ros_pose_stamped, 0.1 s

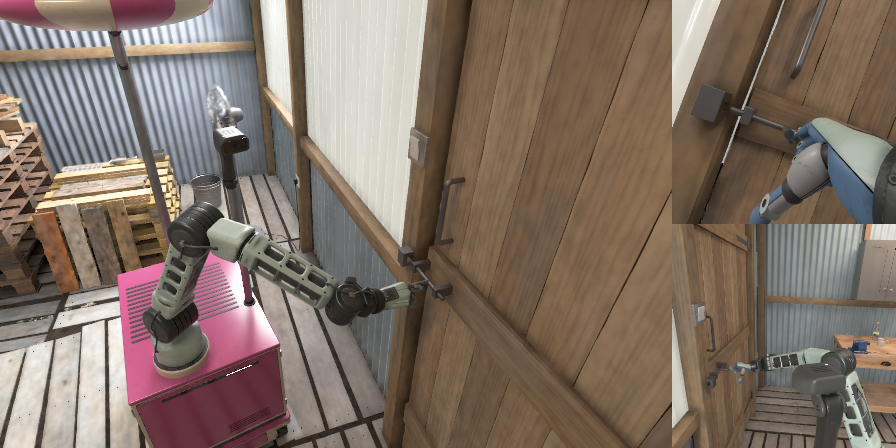R 723 527 1018, -20 66 -73, 35 74 57, 61, tips 13 -11 103, 11 90 103, 5 37 62, -9 34 56, -18 32 50. Camera 1343 -26 1754, -75 40 -52, 47 88 0
pose: {position: {x: 0.7229, y: 0.5273, z: 1.0184}, orientation: {x: -0.135, y: -0.919, z: -0.335, w: 0.157}}
gripper: {position: 0.0611}
thumb: {thumb_x: 0.0127, thumb_y: -0.0106, thumb_z: 0.1032}
index: {index_x: 0.0115, index_y: 0.0896, index_z: 0.1034}
middle: {middle_x: 0.0053, middle_y: 0.0366, middle_z: 0.0624}
ring: {ring_x: -0.0086, ring_y: 0.0340, ring_z: 0.0556}
little: {little_x: -0.0182, little_y: 0.0323, little_z: 0.0504}

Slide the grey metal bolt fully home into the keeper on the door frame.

pose: {position: {x: 0.7011, y: 0.5320, z: 1.0183}, orientation: {x: -0.133, y: -0.920, z: -0.334, w: 0.157}}
gripper: {position: 0.0603}
thumb: {thumb_x: 0.0125, thumb_y: -0.0103, thumb_z: 0.1033}
index: {index_x: 0.0138, index_y: 0.0890, index_z: 0.1043}
middle: {middle_x: 0.0053, middle_y: 0.0366, middle_z: 0.0623}
ring: {ring_x: -0.0086, ring_y: 0.0342, ring_z: 0.0555}
little: {little_x: -0.0180, little_y: 0.0323, little_z: 0.0503}
